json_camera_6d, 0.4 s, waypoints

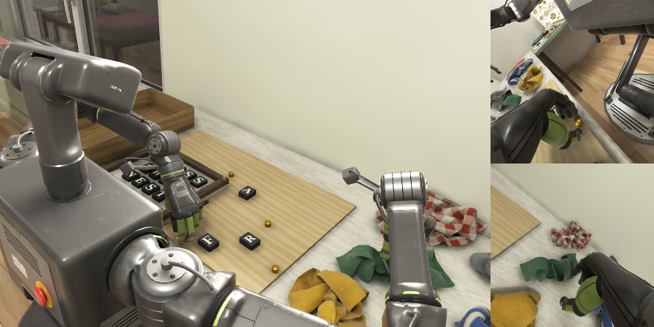R 302 168 842, -6 85 52, 67 -35 65, 29, tips 15 16 124, 15 77 126, 6 43 74, -10 40 66, -22 39 59. L -163 172 1025, -5 85 53, -55 -46 70, 28, tips 14 -25 124, 24 -68 125, 7 -68 125, -10 -40 66, -21 -39 59. Base. Camera 724, 5 -85 -52
{"right": {"position": [0.302, 0.168, 0.842], "rotation": [-0.738, -0.386, 0.553, 0.672, -0.354, 0.650], "gripper": 0.029, "thumb": [0.015, 0.016, 0.124], "index": [0.015, 0.077, 0.126], "middle": [0.006, 0.043, 0.074], "ring": [-0.010, 0.040, 0.066], "little": [-0.022, 0.039, 0.059]}, "left": {"position": [-0.163, 0.172, 1.025], "rotation": [-0.835, 0.252, -0.489, -0.548, -0.464, 0.696], "gripper": 0.028, "thumb": [0.014, -0.025, 0.124], "index": [0.024, -0.068, 0.125], "middle": [0.007, -0.068, 0.125], "ring": [-0.010, -0.040, 0.066], "little": [-0.021, -0.039, 0.059]}, "base": [0.000, 0.000, 0.000]}

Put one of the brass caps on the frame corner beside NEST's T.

{"right": {"position": [0.302, 0.168, 0.842], "rotation": [-0.742, -0.391, 0.544, 0.667, -0.358, 0.653], "gripper": 0.030, "thumb": [0.014, 0.016, 0.124], "index": [0.015, 0.077, 0.125], "middle": [0.006, 0.043, 0.074], "ring": [-0.010, 0.040, 0.066], "little": [-0.021, 0.039, 0.060]}, "left": {"position": [-0.163, 0.180, 1.029], "rotation": [-0.837, 0.246, -0.490, -0.545, -0.466, 0.697], "gripper": 0.013, "thumb": [0.015, -0.033, 0.124], "index": [0.024, -0.061, 0.125], "middle": [0.007, -0.059, 0.125], "ring": [-0.010, -0.040, 0.065], "little": [-0.021, -0.039, 0.059]}, "base": [0.000, 0.000, 0.000]}
